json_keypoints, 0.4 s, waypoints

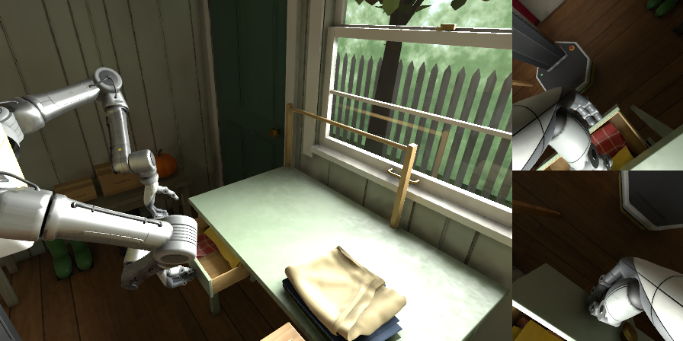R 514 -42 720, 96 2 -29, -29 -1 -96, 0, tips 18 47 133, 26 58 135, 6 55 135, -11 56 131. L 532 174 902, 71 -3 -71, 71 -3 71, 59, tips 12 -13 134, 25 -88 135, 7 -89 136, -11 -89 131. Base. Camera 263 -901 1598, 48 75 -46, 83 -55 -2
{"right": {"points": [399.3, -45.0, 755.0, 516.9, -42.0, 729.3, 511.0, -42.1, 710.2], "thumb": [18.1, 46.9, 132.9], "index": [25.8, 57.8, 135.3], "middle": [6.1, 55.3, 135.2], "ring": [-11.4, 55.5, 131.1]}, "left": {"points": [447.0, 177.5, 986.4, 559.6, 172.8, 929.5, 504.0, 174.9, 873.8], "thumb": [12.5, -13.3, 134.1], "index": [25.1, -88.1, 135.4], "middle": [6.6, -88.6, 135.5], "ring": [-11.3, -88.9, 131.5]}, "base": [0.0, 0.0, 0.000]}

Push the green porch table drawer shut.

{"right": {"points": [408.4, -44.8, 751.9, 526.7, -41.7, 729.4, 521.3, -41.9, 710.1], "thumb": [18.1, 49.2, 132.2], "index": [24.9, 55.3, 134.5], "middle": [6.1, 55.3, 135.3], "ring": [-11.4, 55.4, 131.1]}, "left": {"points": [447.1, 177.8, 986.1, 559.7, 173.1, 929.2, 504.1, 175.3, 873.4], "thumb": [12.1, -13.5, 134.1], "index": [25.1, -88.3, 135.4], "middle": [6.5, -88.8, 135.6], "ring": [-11.3, -89.1, 131.5]}}
